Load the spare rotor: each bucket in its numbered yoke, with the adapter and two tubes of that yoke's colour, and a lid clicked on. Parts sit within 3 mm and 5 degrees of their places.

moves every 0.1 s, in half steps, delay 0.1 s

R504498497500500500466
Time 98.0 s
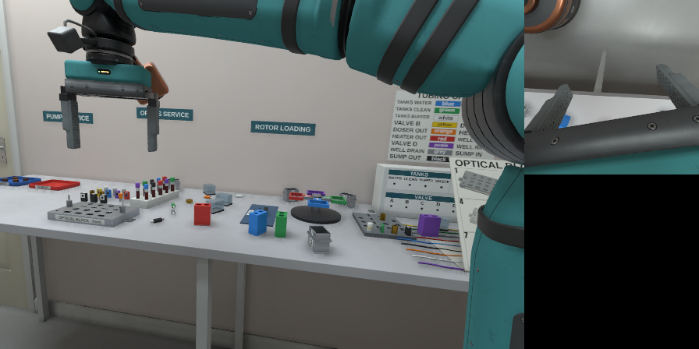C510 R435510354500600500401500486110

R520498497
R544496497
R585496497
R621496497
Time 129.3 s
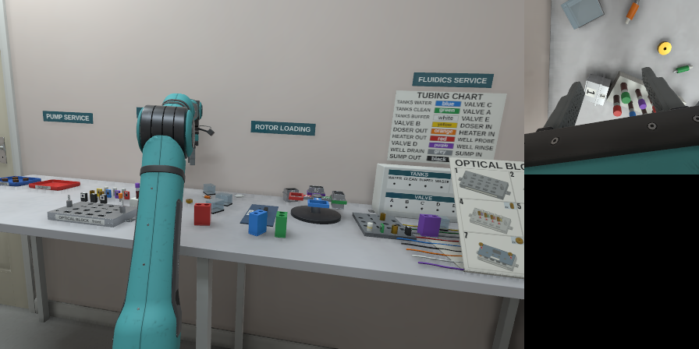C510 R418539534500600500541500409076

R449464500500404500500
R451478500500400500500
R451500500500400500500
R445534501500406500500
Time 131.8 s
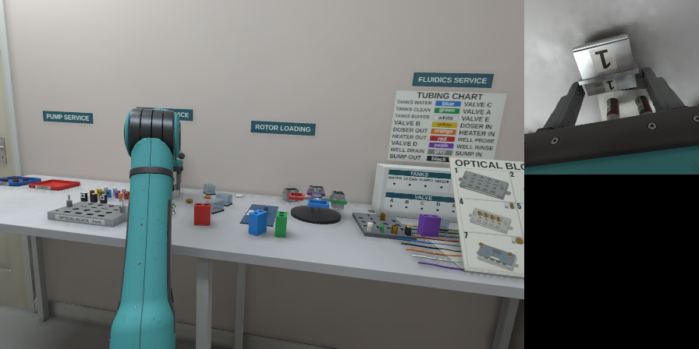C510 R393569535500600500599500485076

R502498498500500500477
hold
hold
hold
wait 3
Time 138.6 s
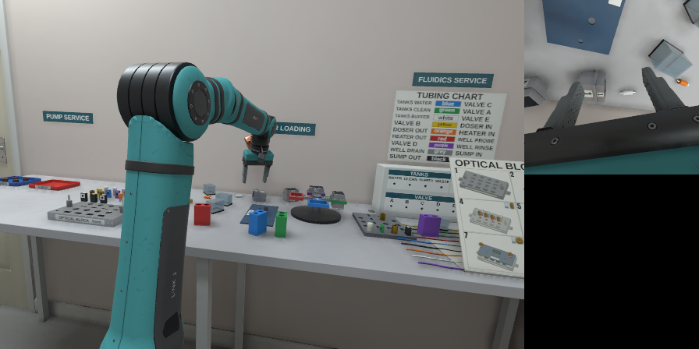C510 R490551503491595530404500472076

R496502539522596499500
R499502557523596494500
R501498561523596492500
R503496560522596488500
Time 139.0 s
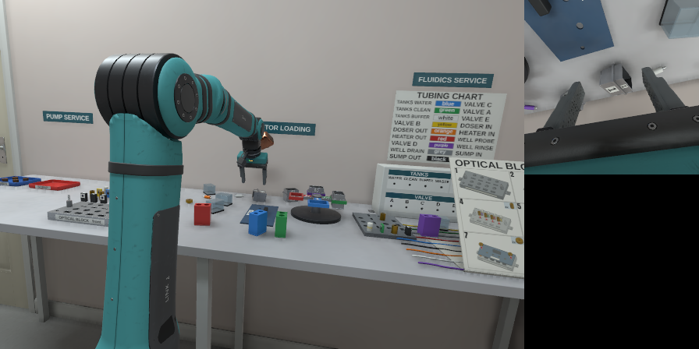C510 R490552506511591541404500526076

R502496562520596487500
R502498566518598483500
R503500568515598481500
R503506570513598480500
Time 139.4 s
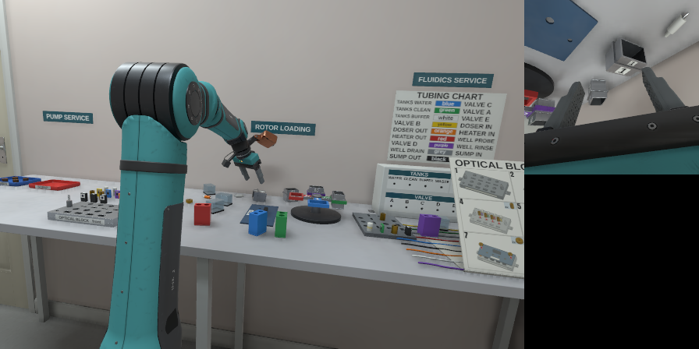C510 R491552516539585537431500572076

R500514565509590478500
R500526551505576481500
R499528535504554485500
R501520516501532492500
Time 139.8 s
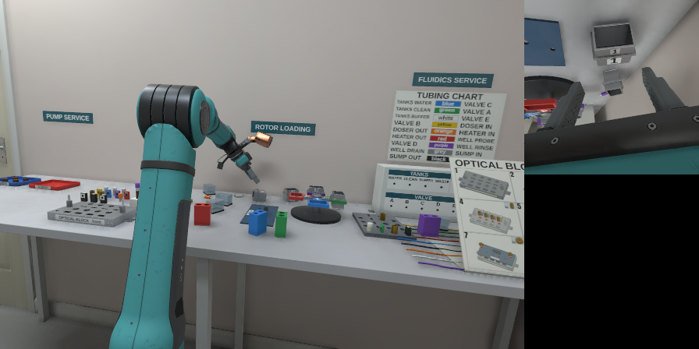C510 R491554527561577516475500597076

hold
hold
hold
R500500498500500500500
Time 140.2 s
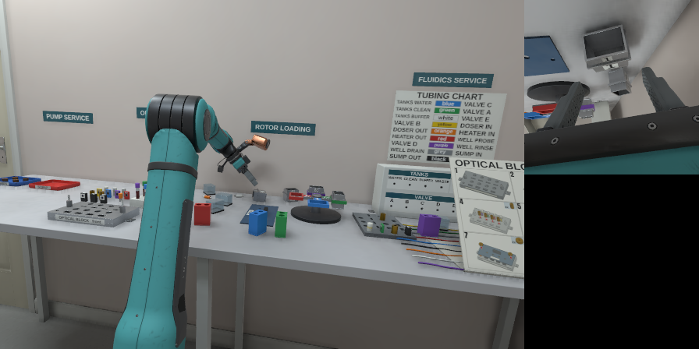C510 R491557529566575507489500599076

hold
hold
R499504496
R499516496
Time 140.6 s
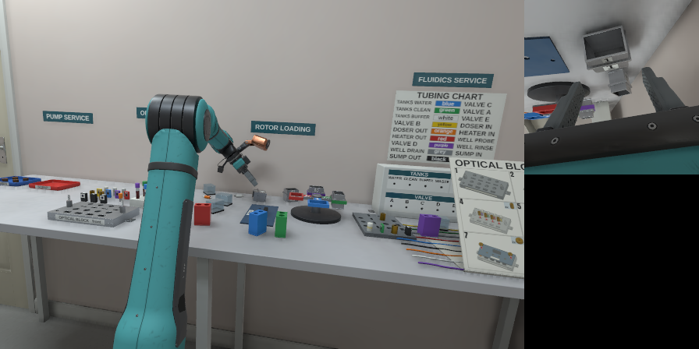C510 R491557529566575507489500599076

R499542496
R499568496
R500570498
R498556498
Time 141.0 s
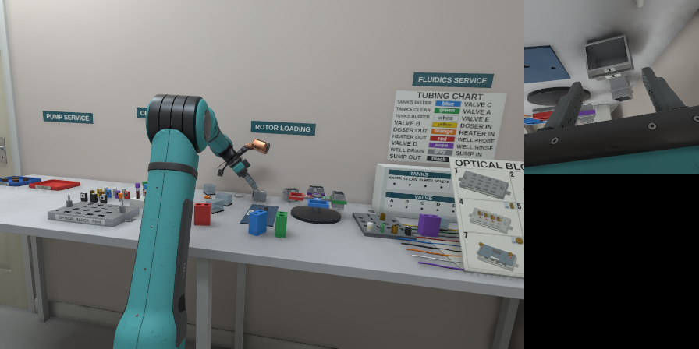C510 R491562529566575507489500599076

R498530498
hold
hold
hold
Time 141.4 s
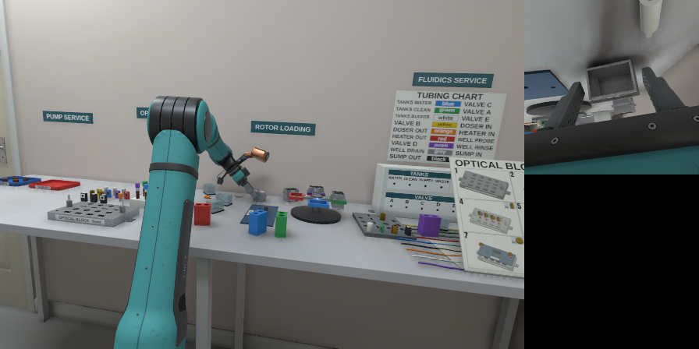C510 R491570529566575507489500599076

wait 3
R501498496
hold
hold
R500496498
hold
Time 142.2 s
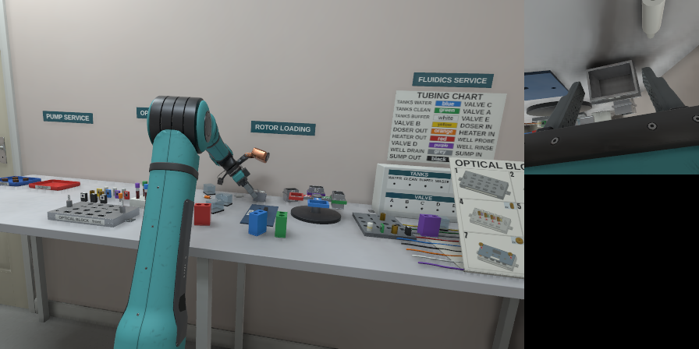C510 R491570529566575507489500599076

hold
R500498498500500500477
hold
hold
hold
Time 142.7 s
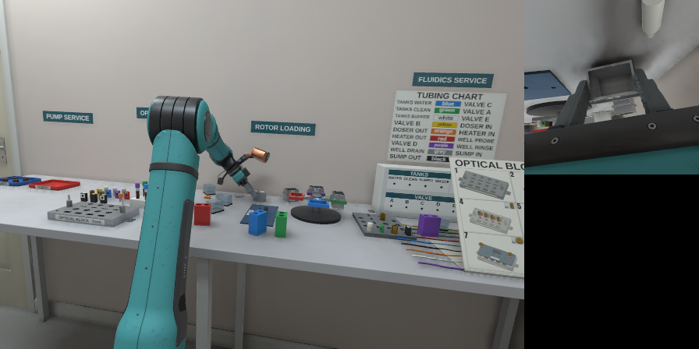C510 R491570529566575507489500599058

R498496498
R498478498
R498452498
R501414494501506506500
R504384487500514512500
R517374469502532524500
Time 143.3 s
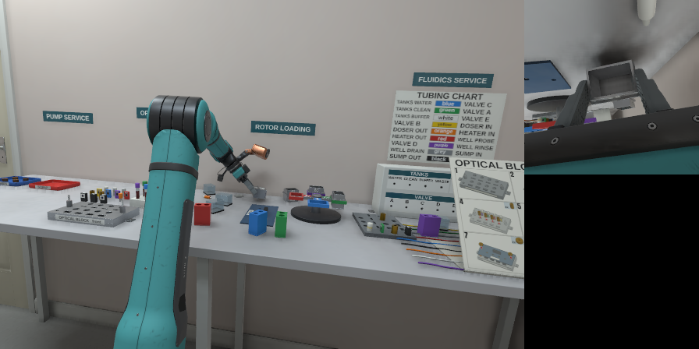C510 R491565529565576506490501599058

R534380446502546536500
R552406421506562548500
R567434400511572555500
R574462393517576558500
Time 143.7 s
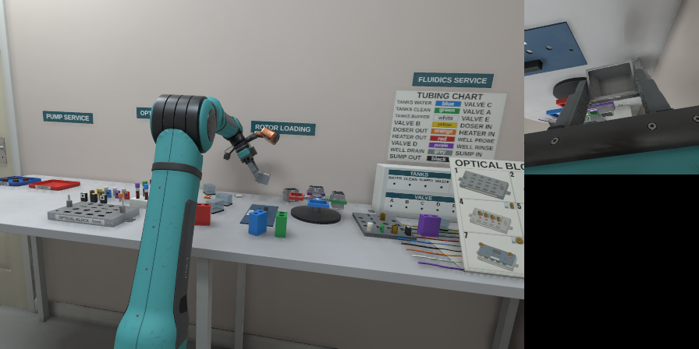C510 R496546522551586495512499599058

R574482395522578559500
R571490402529580556500
R570494408535580553500
R571494412542580548500
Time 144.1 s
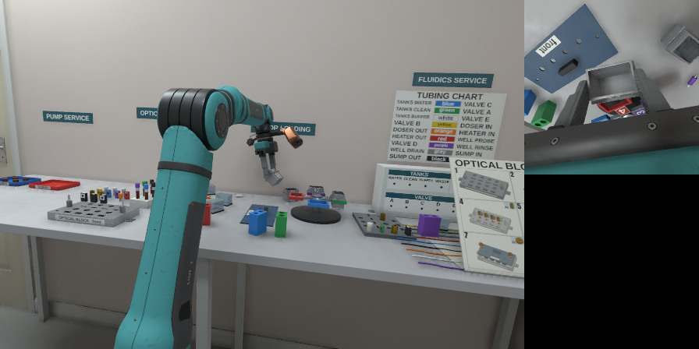C510 R508542506516598491553499585058

R574492415547578543500
R578490417552580536500
R582488416555580530500
R589486411558580523500
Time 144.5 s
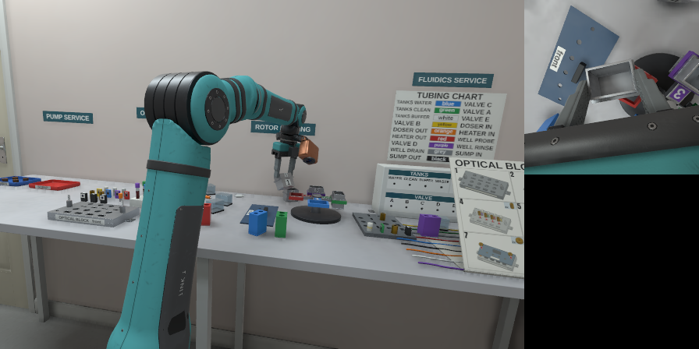C510 R520542492491598515585499553058

R598486405559578517500
R604490403556574509500
R604498403551566504500
R586512417540552498500
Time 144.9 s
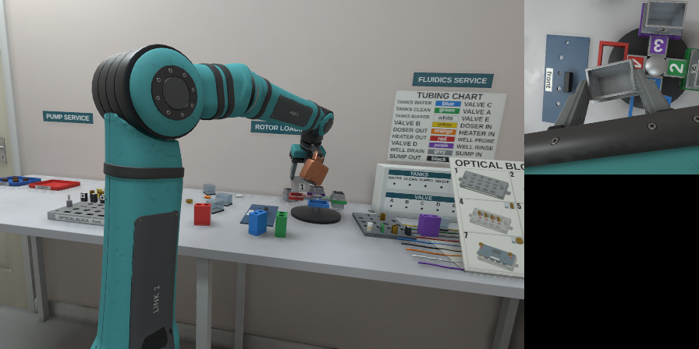C510 R533540480492588547599500516058

R561524440528538496500
R535524464515522496500
hold
hold
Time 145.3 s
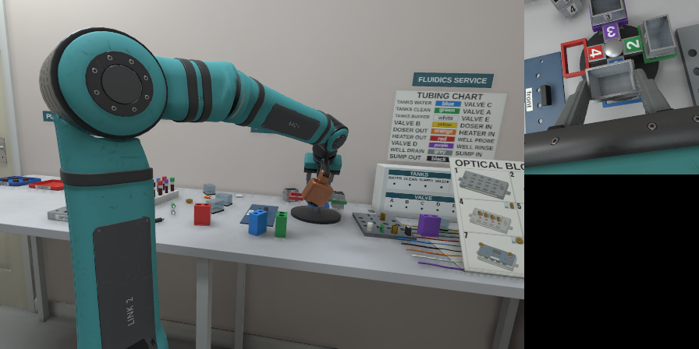C510 R546542468508575565599500487058

R499500496
R497498496500500500500
hold
hold
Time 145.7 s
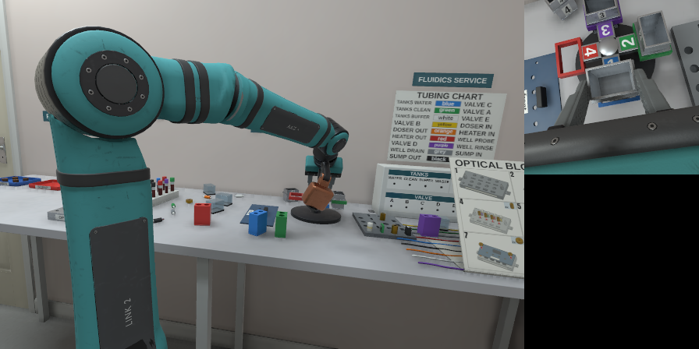C510 R548544466511574566599500485058

R498498498496500501500
R500500498490498502500
R500502498488498502500
R500504498490498504500
R497512496
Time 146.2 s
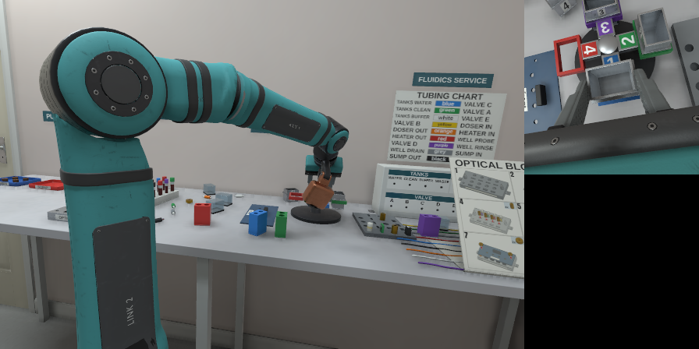C510 R548544466510577563599500485058

R497520496496500501500
R498534498498500500500
R498542498
R498542498
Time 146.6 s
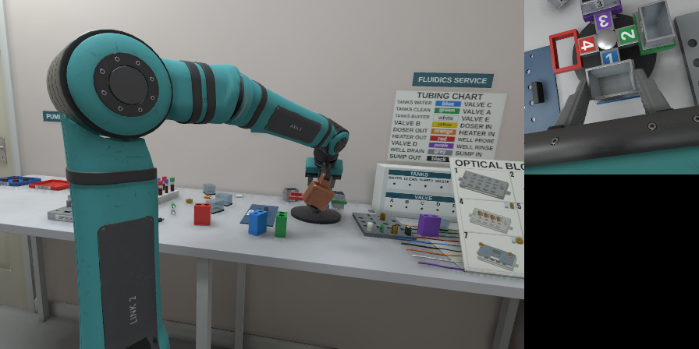C510 R548548466509579561599500485058

R497532496
R497520496
hold
hold
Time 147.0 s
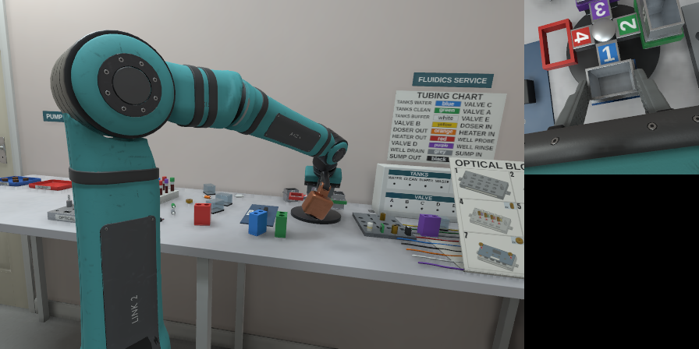C510 R548554466508579561599501485058

hold
R500498498500500500513
hold
hold
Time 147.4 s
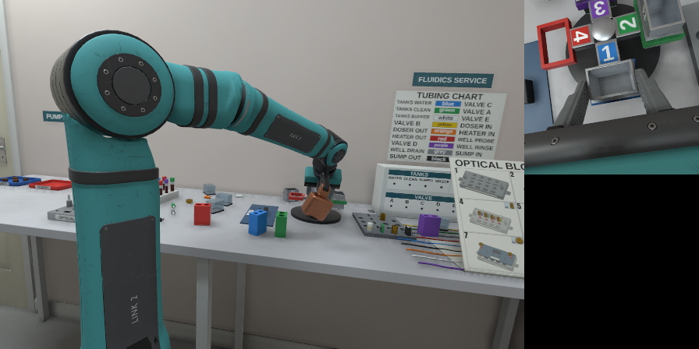C510 R548554466509579561599500485070

hold
R498484498
R498460498
R496436503498496500500
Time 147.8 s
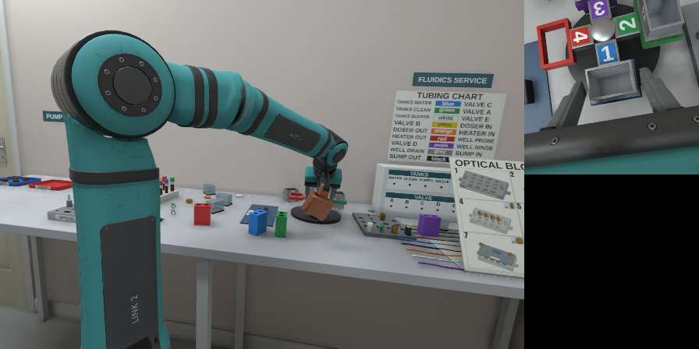C510 R548554466509579561599501485071

R493416509492488501500
R484424529482472501500
R475446557470454501500
R466476578461438496500
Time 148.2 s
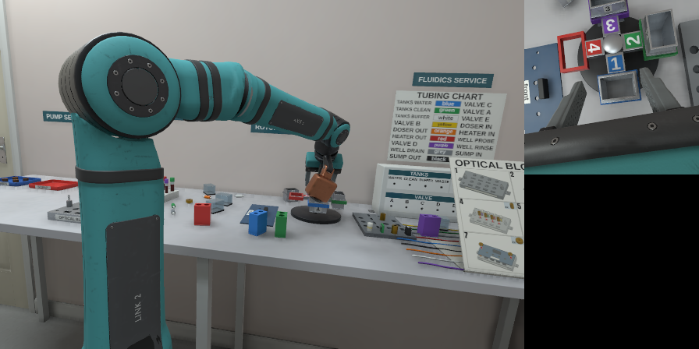C510 R546542469503582557600500494071

R464500591452426493500
R464514591449418488500
R467518586449414482500
R472518581452414475500
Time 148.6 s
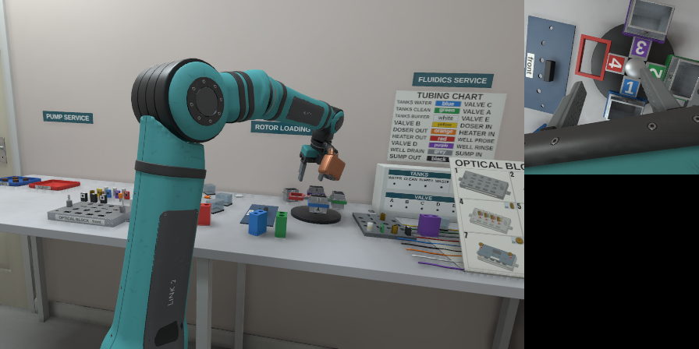C510 R542541481490593535596499529071

R476516579455414469500
R480514578458414462500
R482514580463414457500
R485514583468414454500
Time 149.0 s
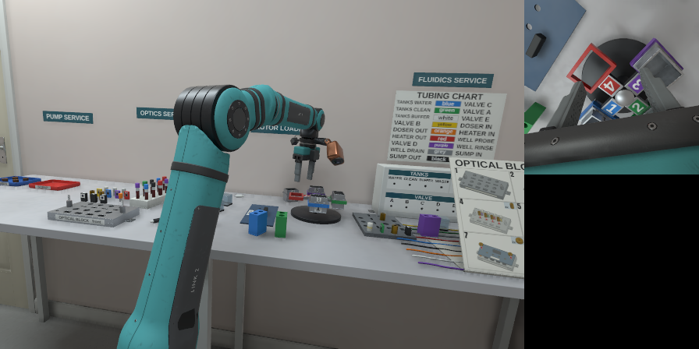C510 R538545497499600501566500575071

R487512587476414451500
R487510595481414446500
R486510603489414445500
R483514610495416444500
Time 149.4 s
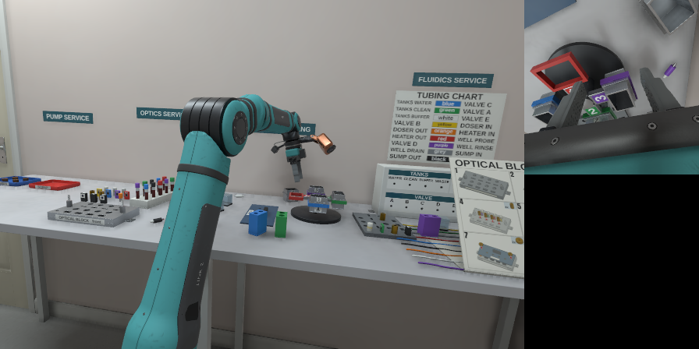C510 R536547509524597493529500596071

R480520617502418447500
R480530606507430452500
R483538584509444464500
R488536553508464476500
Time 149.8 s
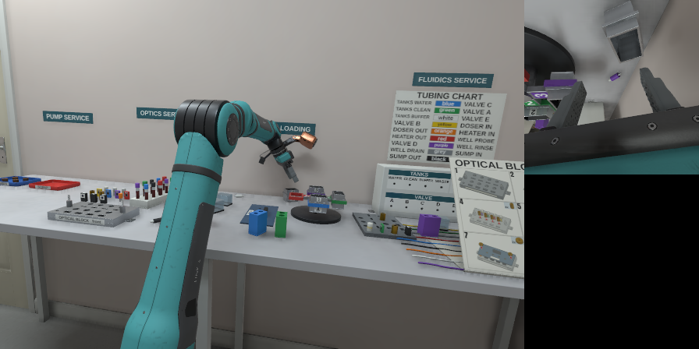C510 R533551530554584511479501598071

R494522525506480489500
hold
hold
hold
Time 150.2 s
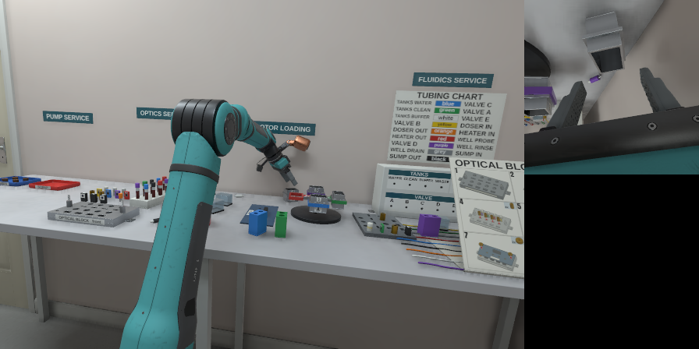C510 R532555535558579519467501594071

R498524498502502500489
R498548498502504500500
R498556498
R498544498
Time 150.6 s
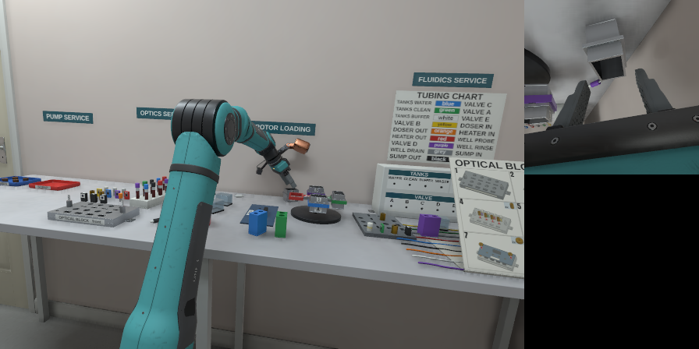C510 R532558535558579520468500595060

hold
R497508496
hold
hold
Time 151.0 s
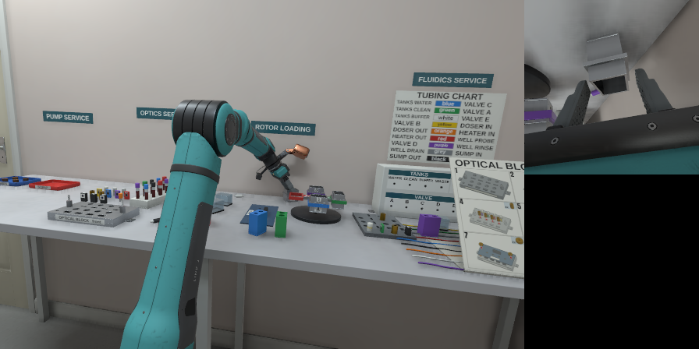C510 R532565535558579519469500595060

hold
hold
R500496498500500500474
hold
hold
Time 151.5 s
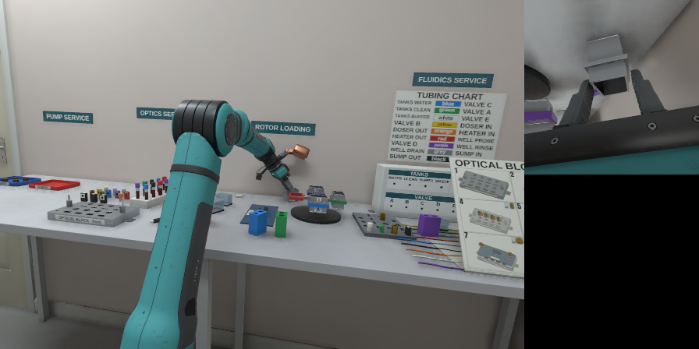C510 R532565535558579519469500595040

R498496498
R498484498
R498464498
R497432494500494500500
R498402488500482500500
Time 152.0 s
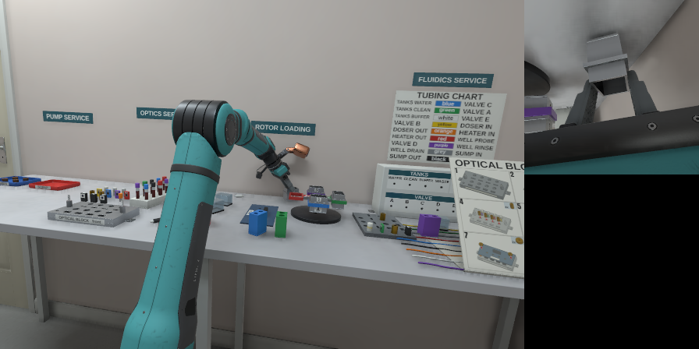C510 R532562535558579519469500595039

R499386468502464500500
R499390441502446500500
R498408411502432500500
R497436391502422500500
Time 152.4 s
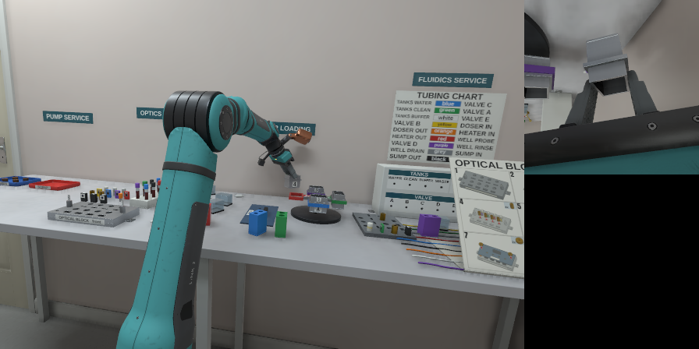C510 R532546529553579531450500586039

R497460381502418500500
R497478379502420500500
R495486379502422500500
R495494379500426500500
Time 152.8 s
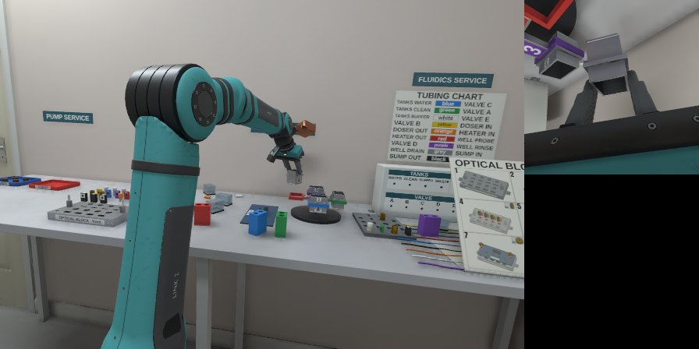C510 R532540511534579551417500556039

R497502377500432500500
R497514393500444500500
R498526421500460500500
R497526454500476500500
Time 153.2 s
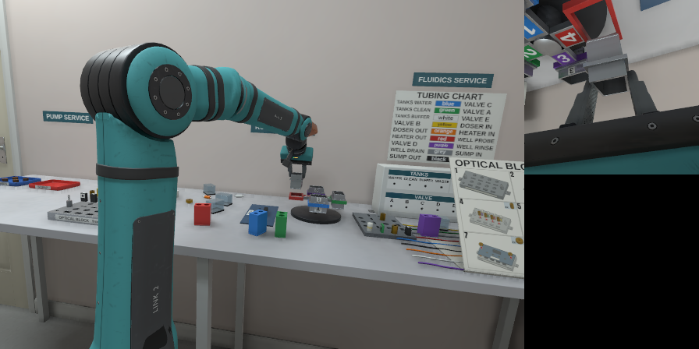C510 R531541492514579560403499523039

R497518478
hold
hold
hold
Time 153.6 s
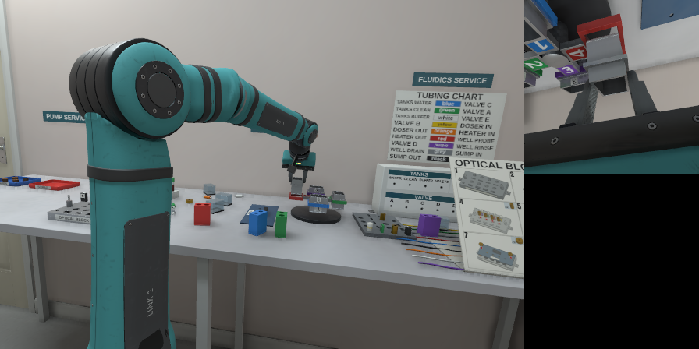C510 R531544488509579561401499515039

hold
R500510498
R500526498500498500500
R500540498
R498546498
